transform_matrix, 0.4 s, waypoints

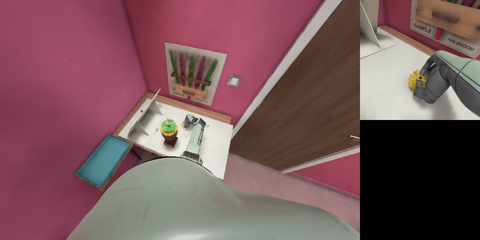R 678 -212 42, 13 36 -92, 94 -33 0, 7, tips 23 38 128, 24 75 130, 8 53 80, -14 49 72. Base. Head -14 55. Camera 101 -18 972, 55 -14 -82, -24 -97 0
matrix: 0.306 0.943 0.129 0.678 0.870 -0.332 0.365 -0.212 0.387 0.001 -0.922 0.042; gripper: 0.007; thumb: 0.023 0.038 0.128; index: 0.024 0.075 0.130; middle: 0.008 0.053 0.080; ring: -0.014 0.049 0.072
base: 0.000 0.000 0.000
head: -0.245 0.961

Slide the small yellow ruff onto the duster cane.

matrix: 0.258 0.959 0.114 0.662 0.883 -0.282 0.375 -0.197 0.392 0.004 -0.920 0.121; gripper: 0.000; thumb: 0.023 0.042 0.127; index: 0.024 0.070 0.129; middle: 0.008 0.053 0.078; ring: -0.014 0.051 0.070
head: -0.246 0.961
